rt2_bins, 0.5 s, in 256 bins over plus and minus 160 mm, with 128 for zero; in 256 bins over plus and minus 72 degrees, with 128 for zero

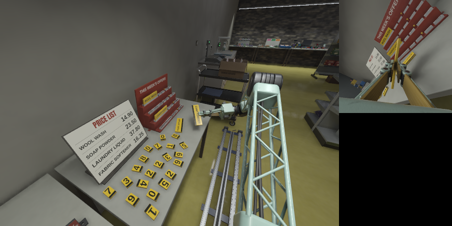R 800 -422 109, 39 91 -13, 37 -28 -89, 8. Base. Head -23 32. Camera 63 175 689, 78 -33 -53, -39 -92 0

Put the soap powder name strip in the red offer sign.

0 165 178 166 96 110 168 246 128 128 128 128 128
